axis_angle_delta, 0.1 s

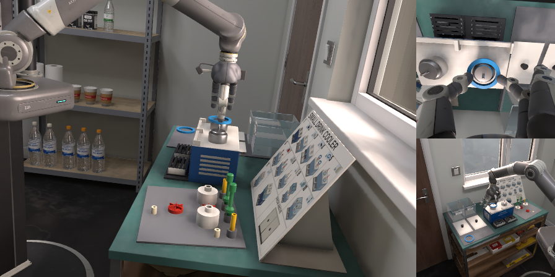R 576 416 185, 0 -1 -100, -42 91 -1, 51, tips 0 -39 175, 30 108 170, 0 35 177, -30 108 170. Base. Camera 1107 -781 507, -41 86 -31, 88 46 11

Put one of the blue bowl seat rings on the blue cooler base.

position: 0.0 0.0 -0.6; rotation: 0.83 0.23 -0.51 0.1; gripper: 3.6; thumb: 0.0 0.5 -0.1; index: 0.0 0.0 -0.1; middle: 0.0 -0.9 -0.1; ring: 0.0 0.1 0.0
